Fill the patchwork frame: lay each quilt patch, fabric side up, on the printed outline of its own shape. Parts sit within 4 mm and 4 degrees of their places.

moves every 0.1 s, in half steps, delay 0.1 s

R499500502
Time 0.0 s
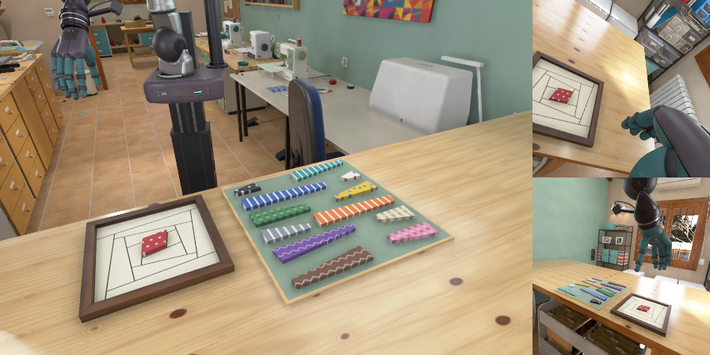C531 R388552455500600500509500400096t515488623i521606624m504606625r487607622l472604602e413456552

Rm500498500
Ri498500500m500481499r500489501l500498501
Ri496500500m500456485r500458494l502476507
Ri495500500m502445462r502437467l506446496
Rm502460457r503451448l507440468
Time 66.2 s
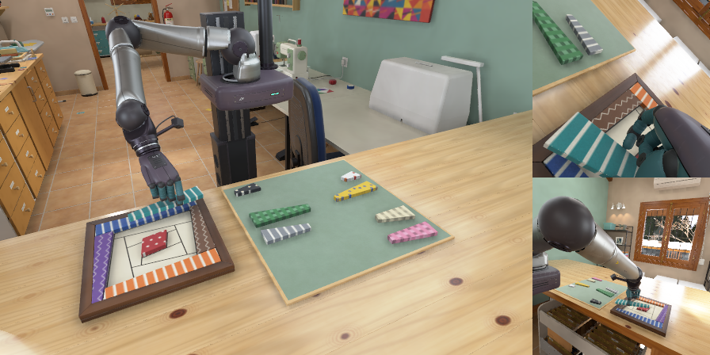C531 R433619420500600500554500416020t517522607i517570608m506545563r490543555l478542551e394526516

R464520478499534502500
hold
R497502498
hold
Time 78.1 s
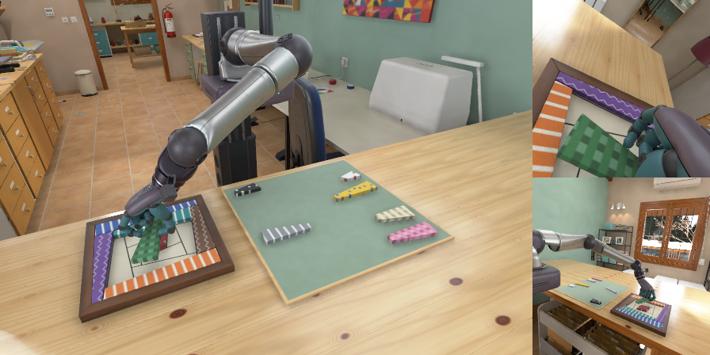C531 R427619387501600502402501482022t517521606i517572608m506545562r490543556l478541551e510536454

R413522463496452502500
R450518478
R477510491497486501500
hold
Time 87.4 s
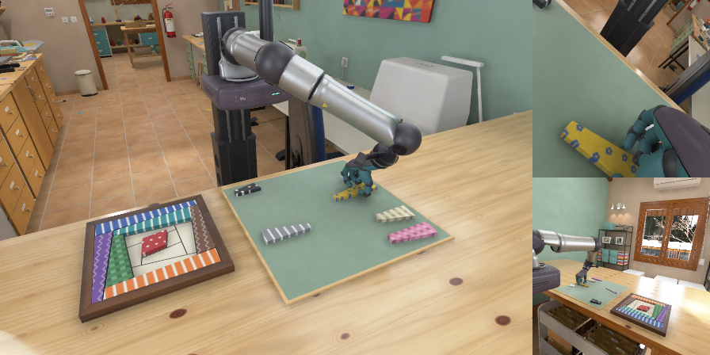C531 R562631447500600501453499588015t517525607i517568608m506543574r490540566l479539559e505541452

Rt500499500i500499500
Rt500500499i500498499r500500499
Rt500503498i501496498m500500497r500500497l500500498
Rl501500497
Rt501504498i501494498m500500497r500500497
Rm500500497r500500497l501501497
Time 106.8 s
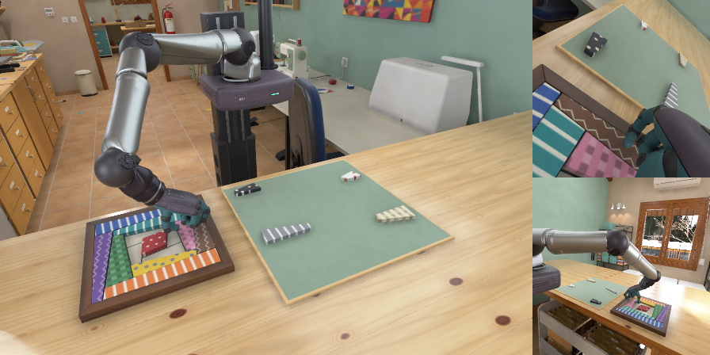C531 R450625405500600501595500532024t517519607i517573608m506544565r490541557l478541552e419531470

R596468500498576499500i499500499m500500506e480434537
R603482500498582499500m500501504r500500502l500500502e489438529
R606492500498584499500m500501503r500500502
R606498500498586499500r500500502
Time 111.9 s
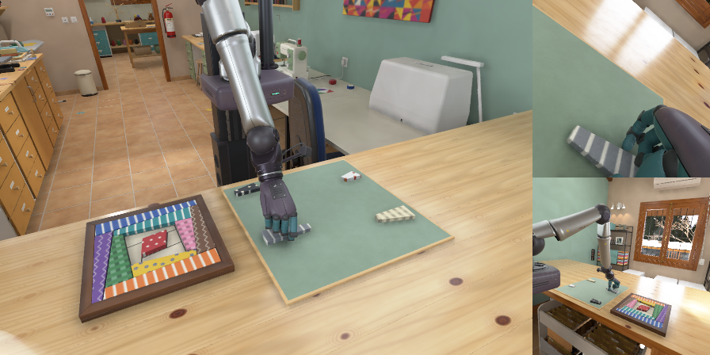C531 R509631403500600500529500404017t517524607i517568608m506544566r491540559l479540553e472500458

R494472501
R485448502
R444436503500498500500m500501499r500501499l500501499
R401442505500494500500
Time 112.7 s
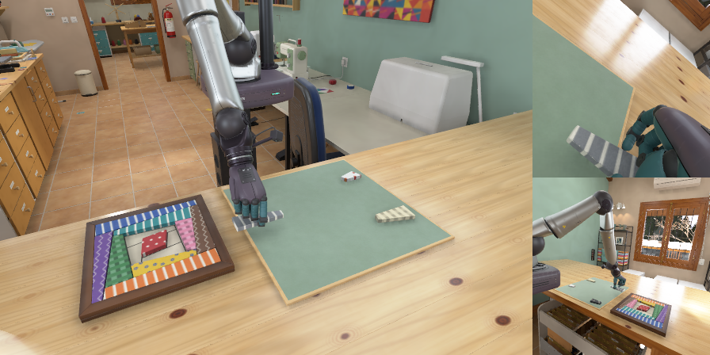C531 R485620403500600500533500406017t517524607i517568608m506545563r490543556l478542551e447493469

R343498507500492500500
R343498507500492500500
R343498507500492500500
R345500508500492500500
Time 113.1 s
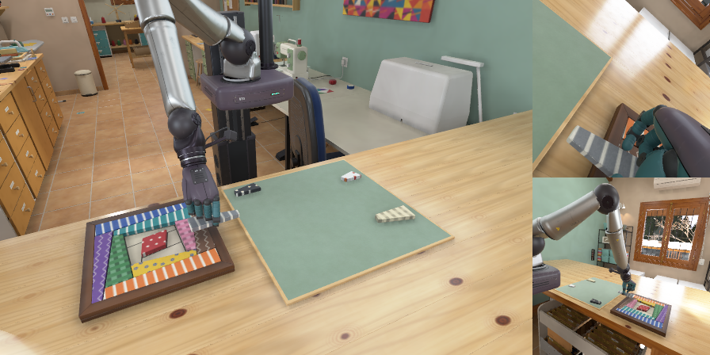C531 R458620404499600500538500407018t517524607i517568608m506545562r490543556l478542551e423500481

R345500508500492500500e403554577
R350502506500492500500e420556568
R375512505498494499500e438556551
R407522506498494499500e454556533
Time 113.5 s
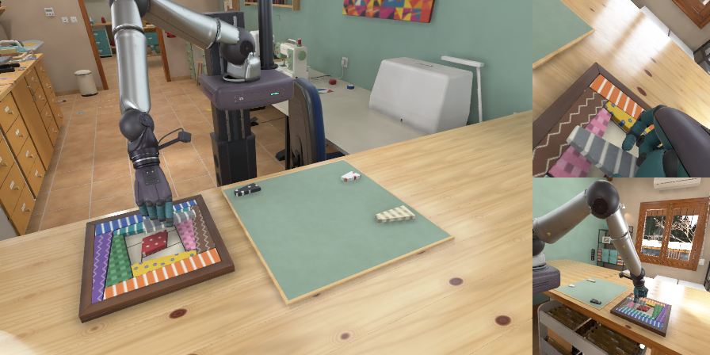C531 R432621405499600500542500409018t517524607i517568608m506545562r490543556l478542551e408509493

R447520505e473538516
Re489518507
hold
hold
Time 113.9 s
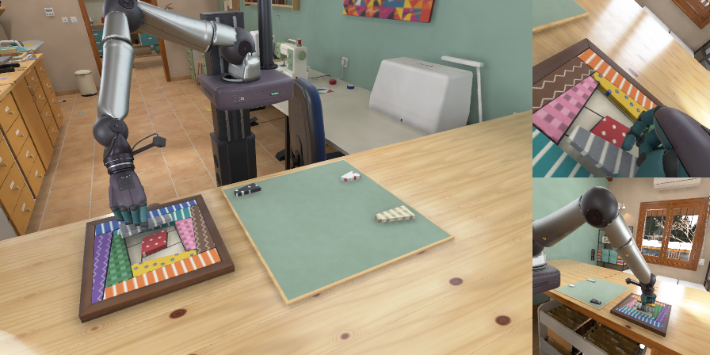C531 R422624405500600499544500410018t517524607i517568608m506545562r490543556l478542551e405514495

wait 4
R503498502
hold
hold
hold
R503504502498500508500
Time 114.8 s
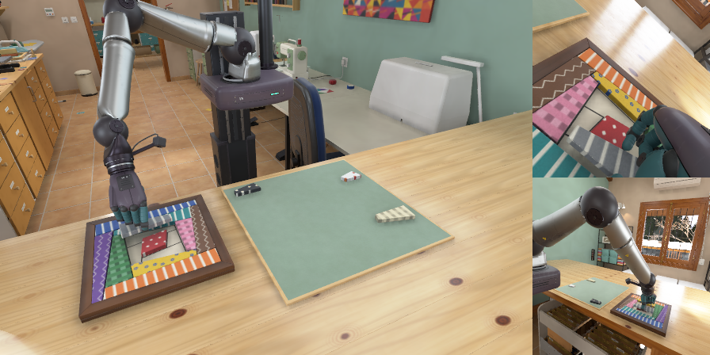C531 R423624405500600499544500410018t517524607i517568608m506545562r490543556l478542551e405514495

R505510503493498515500
R505514503493498515500
R502514504
R502514504
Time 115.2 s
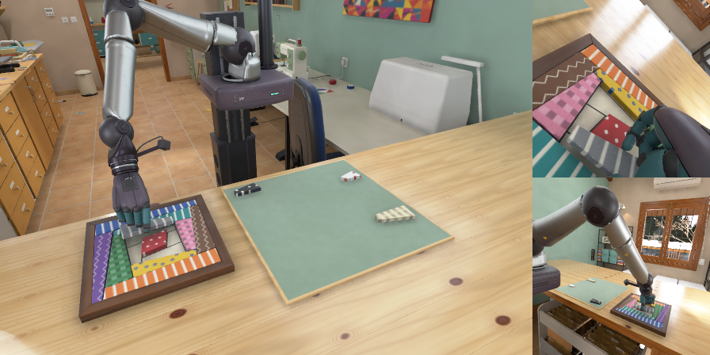C531 R423626405493600497545500410018t517524607i517568608m506545562r490543556l478542551e406513494

R507516504
R509512505
R509508505501500498500
R505506503503500495500
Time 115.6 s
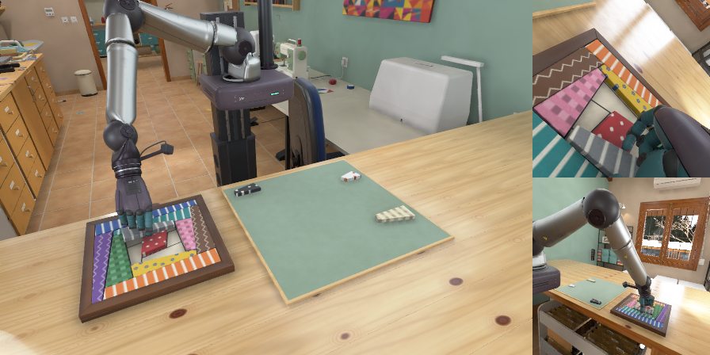C531 R424628405493600496545500410018t517524607i517568608m506545562r490543556l478542551e406514493

R501506503505500489500
R499506502506502487500
R497506501505502489500
R499504502504502493500
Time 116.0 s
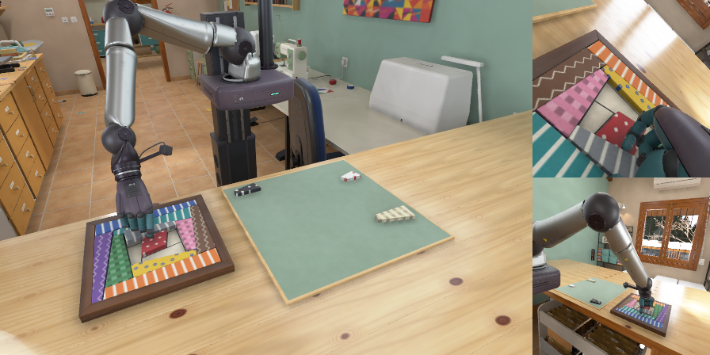C531 R424629406498600499544500410018t517524607i517568608m506545562r490543556l478542551e404518493

hold
hold
hold
R502498501i501496498
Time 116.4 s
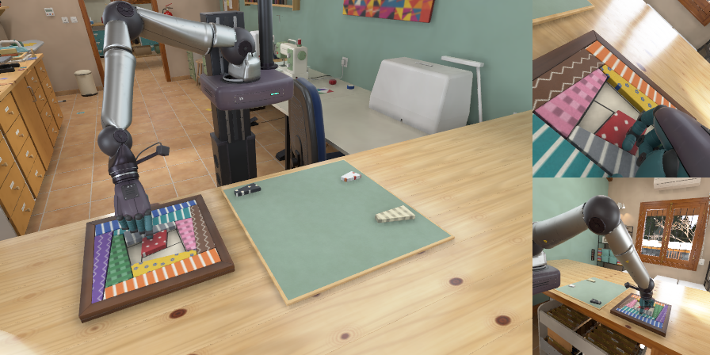C531 R424630406501600501544500410018t517524607i517568608m506545562r490543556l478542551e404518493

R502496501t500501499i500499499
Rt500499500i500501500
R501490503t500496500i500503500
R506472506500508500500t499495500i499504500
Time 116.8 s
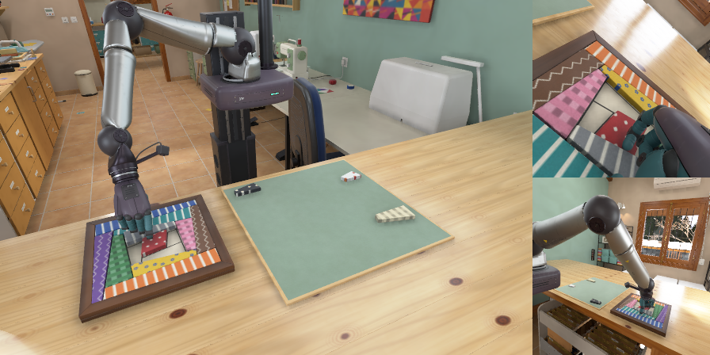C531 R424630405501600501544500410019t517523607i517569608m506545562r490543556l478542551e404518493

R513452513500518500500t500499500i500502500m500499504r500498504l501498502
R530446523500540500500m500499506l500499503
R546454536500564500500t500502500m500500506r500498507l501498505
R557470545500580500500m500500506l500499504
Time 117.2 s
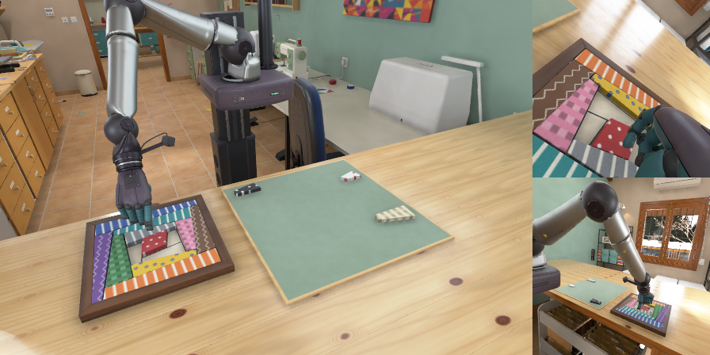C531 R428622408501600501525500403021t517522607i517571608m506544568r490541560l478540554e411504492

R559484548500586500500m500499505r500500504
R557494549499588502500m500499504r500500502l500500502
R554496550499588502500r500500502
R554498550501588503500m500500501l500500502e654454433
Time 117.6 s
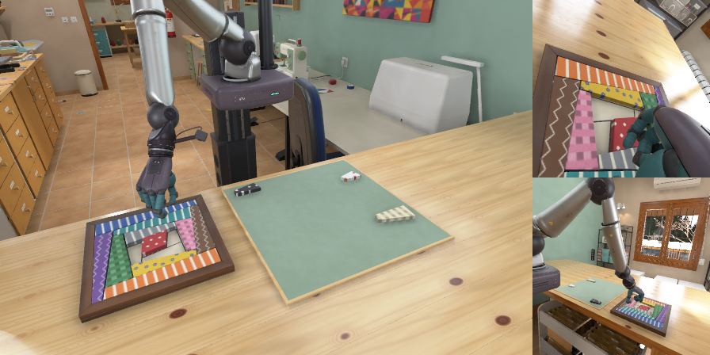C531 R438620416502600500474500403020t517522607i517571608m506544573r490541565l478540558e434489481

R554498550501588503500m500500501r500500501e648468443
R556498551502588504500e637480453
R557498552501588503500e620490461
R560500551502588501500l501499501e599498469
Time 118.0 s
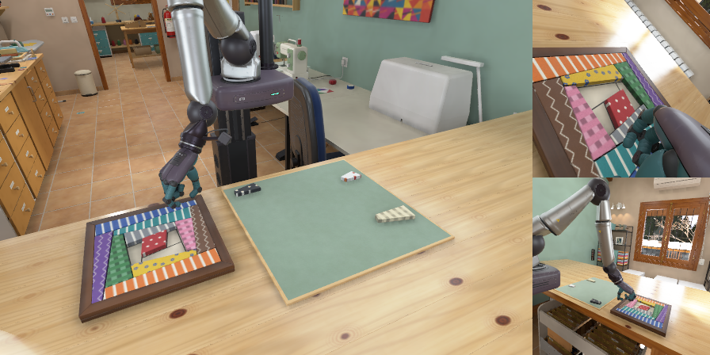C531 R447620424501600498429499429020t517522607i517571608m506544574r490541566l478540559e457485473

R560502551502588501500e577506475
R563502551504588500500e556514478
R563502551504588500500
R563502551503588499500
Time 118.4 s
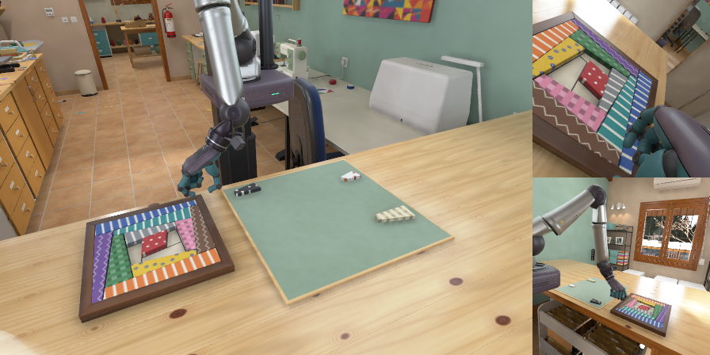C531 R457620432499600498403499475020t517522607i517571608m506544574r490540566l479539560e468486469

R563502551503588499500
R564504549502588497500
R565502547502588497500
R563502546501588498500
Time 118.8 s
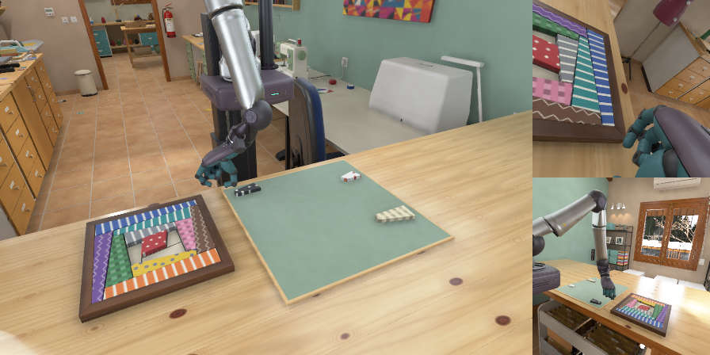C531 R467620441499600499404499526020t517522607i517571608m506544574r490540566l479539560e471489466

R563502546501588498500
R560506547501588498500
R559510546502584497500
R550520538502572497500
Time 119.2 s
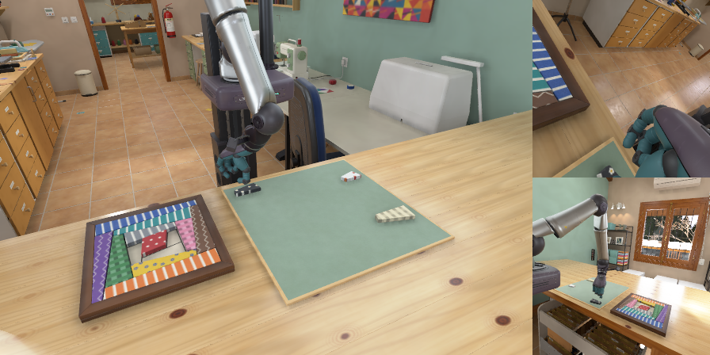C531 R477620449498600500429499570020t517522607i517571608m506544574r490540566l479539560e471492464

R540530527502556497500
R524526515499534497500
R512516507
hold
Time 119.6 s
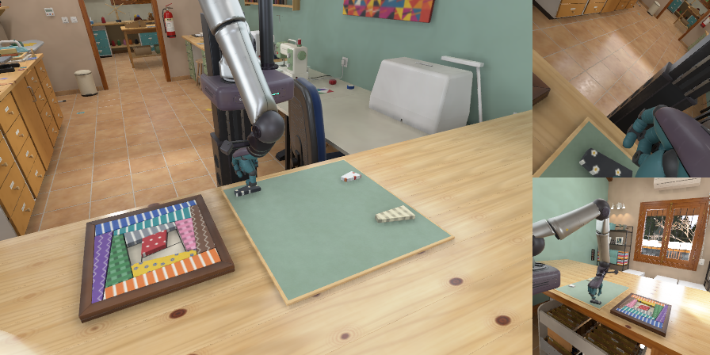C531 R482624452499600500449499586020t517522607i517571608m506544574r490540566l479539560e470496461

hold
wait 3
R497500501
hold
hold
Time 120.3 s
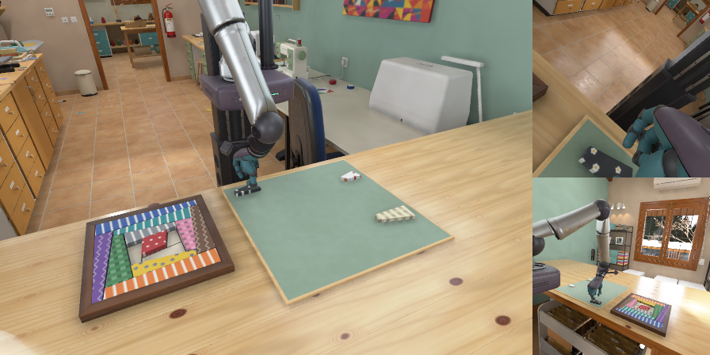C531 R482625453500600500449500586020t517522607i517571608m506544574r490540566l479539560e469497461

hold
R499516502
R498530503
R498536503
R498530503
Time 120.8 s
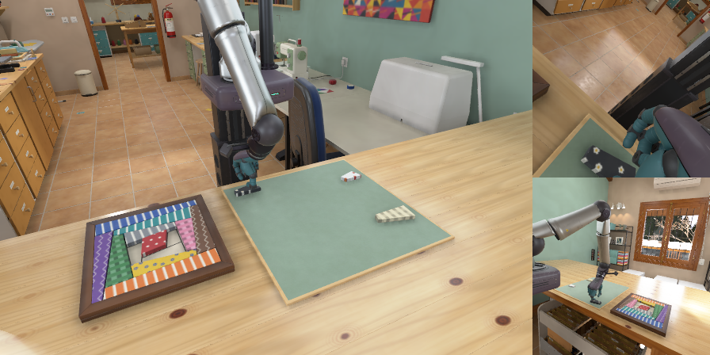C531 R482628453500600500449500586020t517522607i517571608m506544574r490540566l479539560e470500459

R501520503
R501512503
hold
hold
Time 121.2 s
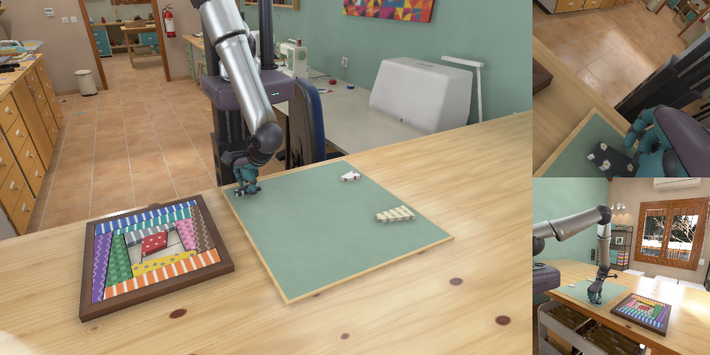C531 R482631453500600500449500586020t517522607i517571608m506544574r490540566l479539560e470502458

hold
Rt501505500i501494500
hold
Ri500494500
Rt500502500i500494500
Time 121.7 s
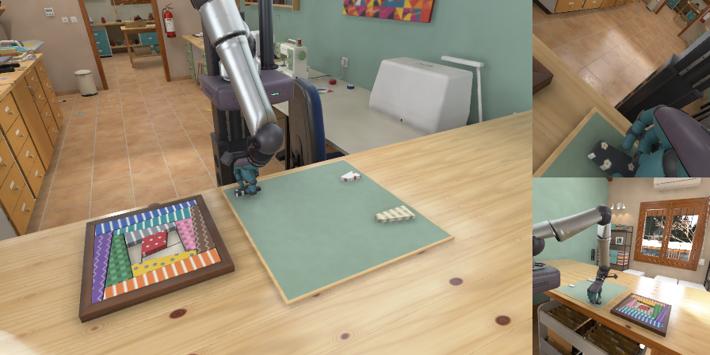C531 R482631453500600500449500586014t517526607i518566608m506544574r490540566l479539560e470502458

Rt500498499i500498499
Rt500501498i501496497m500500498r500500499l500501498
Rt500504498i501496497m500500497r500500497l501500497
Rm500500497l501500497
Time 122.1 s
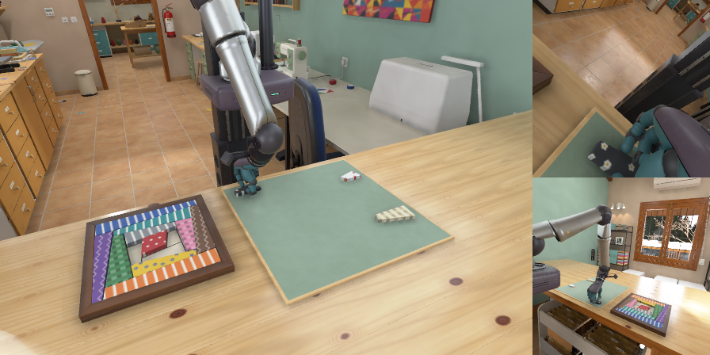C531 R482631453500600500449500586014t517526606i518565608m506544572r490540564l479539558e470502458

Rt500505498i501495498m500500497r500500497l501500497
Rt500504498i501494498m500500497r500500497
Rm500500497l500500498
Rm500500497r500500497l500500498
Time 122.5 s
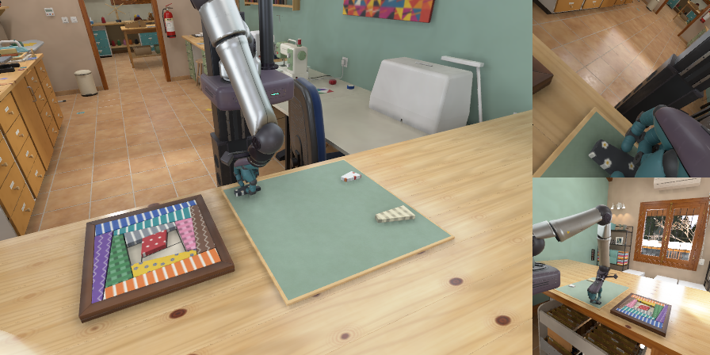C531 R482631453500600500449500586013t518527607i518566608m506544569r491540561l479539555e470502458

hold
Rm500500497r499501497l500501498
R497496501
R495472497502498501500m500500497l500501498
R486448489502492501500
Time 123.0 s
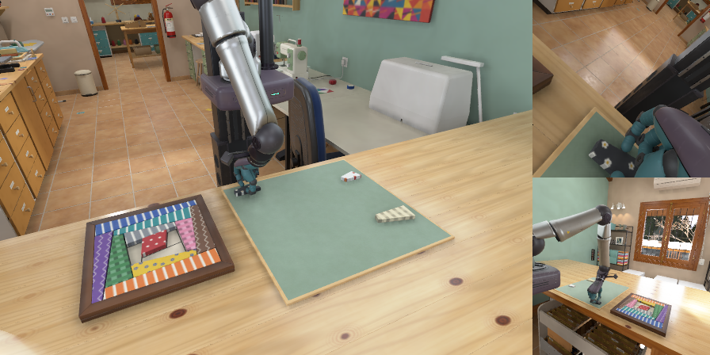C531 R482631453500600500449500586013t518527607i518566608m506544565r490541558l479540552e470501458

R457440459500472500500m500501498r500501499l500501499
R427450427501452498500
R403468402500436500500
R393484392500428500500r500501499
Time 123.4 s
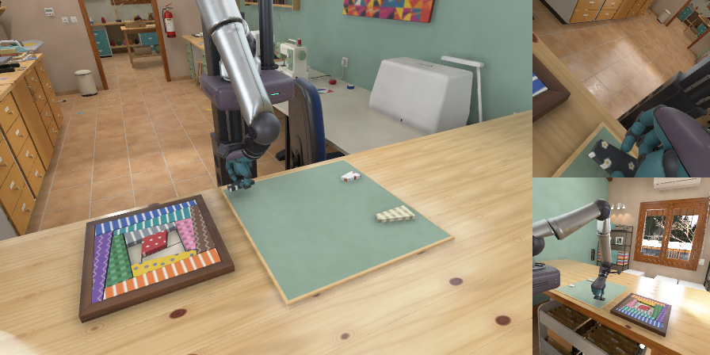C531 R474622444500600501434500575013t518527607i518566608m506545563r490542557l478541551e466496462

R390494390499426502500
R388498389499424502500e478508498
R388498389499424502500e475510499
R388498389499424502500e469510500
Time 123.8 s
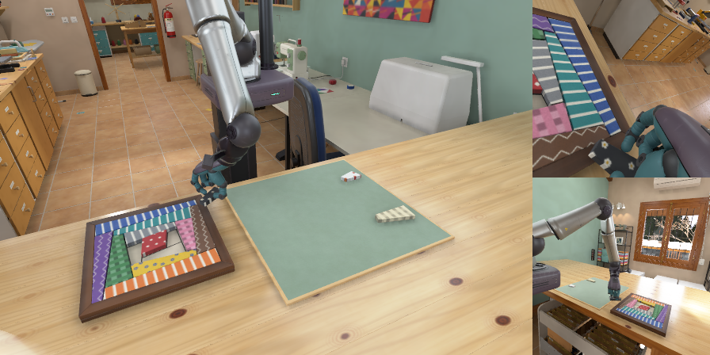C531 R455621425500600501409500540014t518527607i518566608m506545563r490542556l478541551e462497462

R388500389499424502500
R388500389499424502500
R390500390497424501500
R392502393497426501500
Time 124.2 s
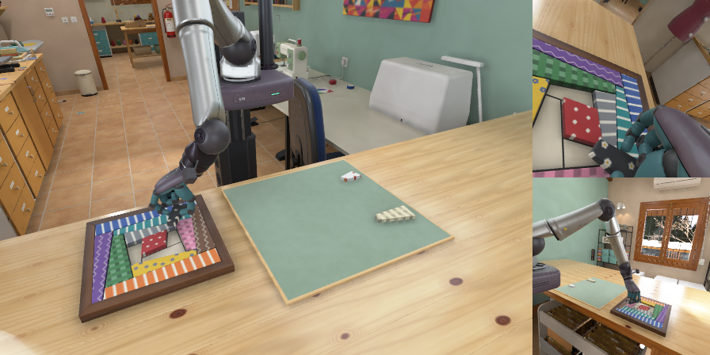C531 R437621406500600501400500497014t518527607i518566608m506545563r490542556l478541551e454500462

R409514411497438501500
R430522434497452501500
R460522461497472501500
hold
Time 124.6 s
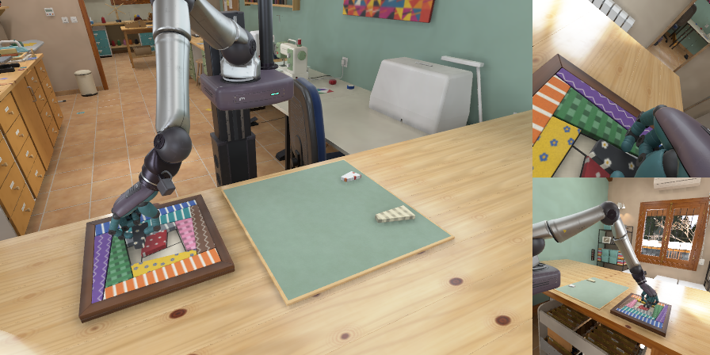C531 R422624391499600501407500463014t518527607i518566608m506545563r490542556l478541551e446506462

hold
hold
hold
hold
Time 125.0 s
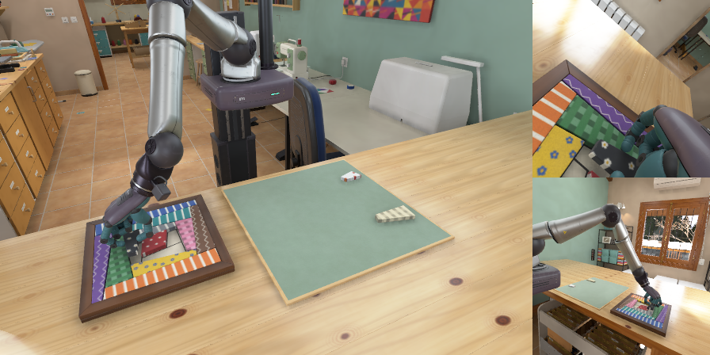C531 R420625389499600500408499460014t518527607i518566608m506545563r490542556l478541551e446506462

hold
hold
R503498502
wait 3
R502502501510498504500
R501508498517498506500
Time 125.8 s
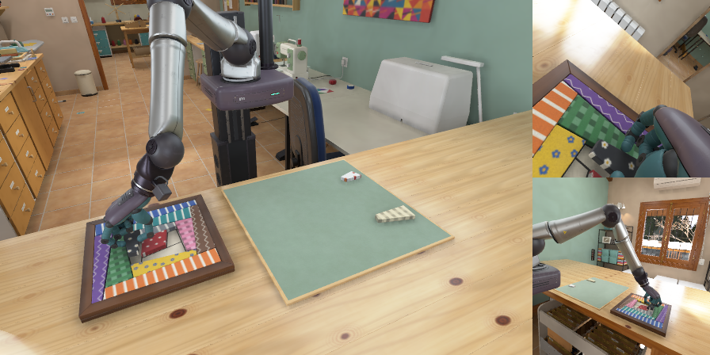C531 R421625389499600500408499460014t518527607i518566608m506545563r490542556l478541551e446507461

R502512497517498506500
R503512499
R503512499
R504510498
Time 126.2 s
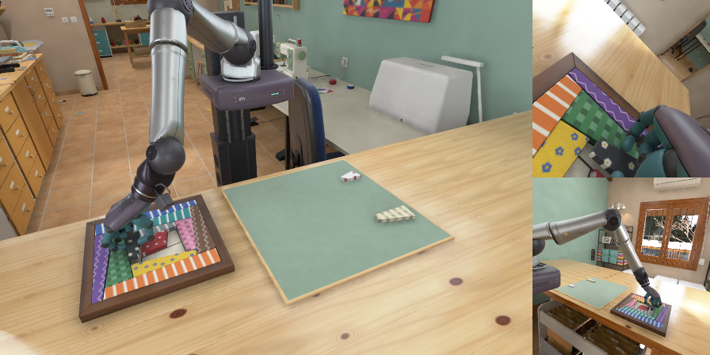C531 R421627389496600509409500459014t518527607i518566608m506545563r490542556l478541551e446511459

R503508495
R503506495498500499500
R501506498492500498500
R501506503487500494500
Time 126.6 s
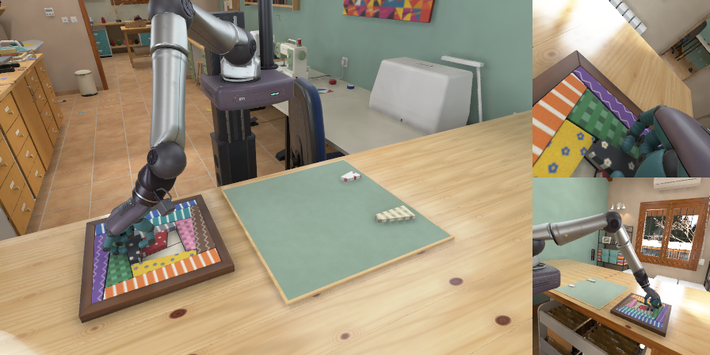C531 R421629388496600508409500459014t518527607i518566608m506545563r490542556l478541551e446512459

R499506506483500494500
R499504506485500493500
R500502507489500495500
hold
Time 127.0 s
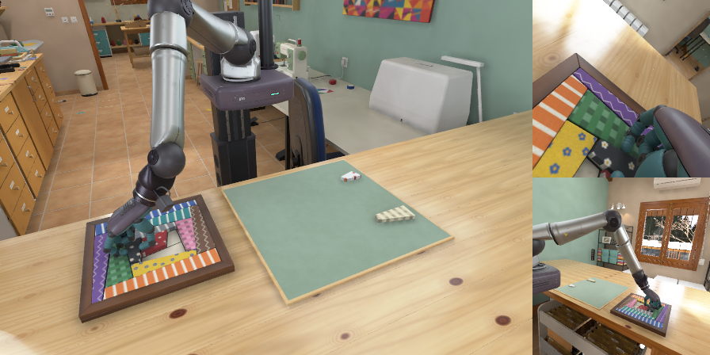C531 R421630388500600500409500459014t518527607i518566608m506545563r490542556l478541551e446511460

R501498503
Rt499503498r500501500
hold
hold
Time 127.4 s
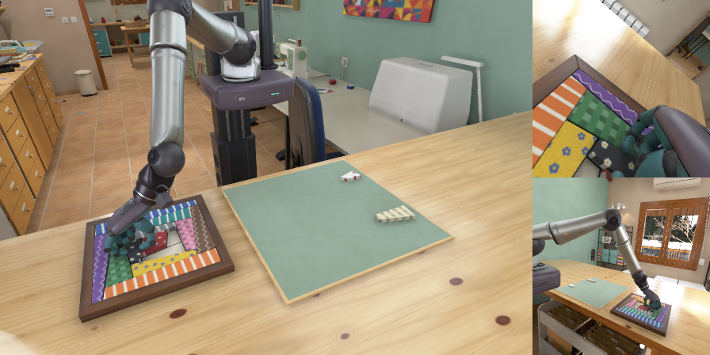C531 R421630388500600498409500459014t517527607i518566608m506545563r490543556l478541551e446510460

Rt499502499i500497499
R501496503t501500500i500499500r500499500
R501494503t500498500i500502500
R503490502t500495500i500504500
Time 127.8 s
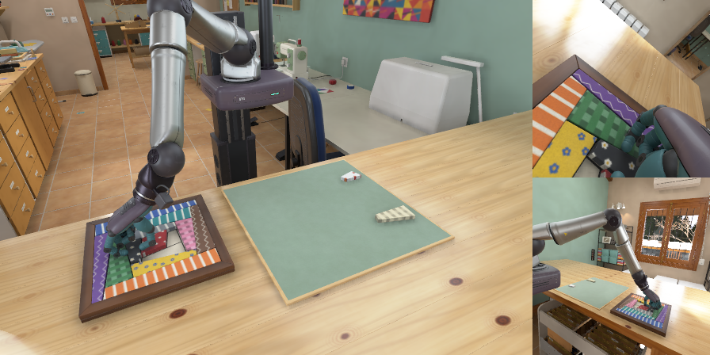C531 R421630388500600498409500459014t518527607i517566609m506545563r490543556l478541551e446510460

R511474505500498500500t500497500i500505500m500500501r500500501l500500501
R528456508500494500500t499496500i499506500m500499506r500498503l500500503
R566448515500484500500t499494500i499507499r500498506l500499503
R605450520502474501500m500500506r500499504l501498505
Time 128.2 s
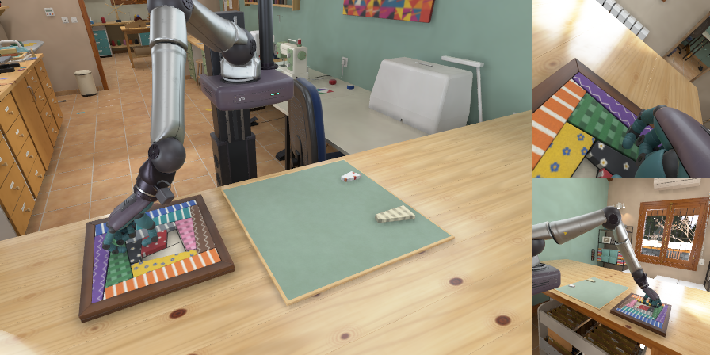C531 R424625388501600498409500458021t517522607i517572608m506544566r490541559l478541553e447505462

R634468526502466501500m500500506r500500503l500499503
R645484528502462501500m500500505r500500502l500500503
R648494530500460500500r500499503l500500502
R648496530500462500500r500500502
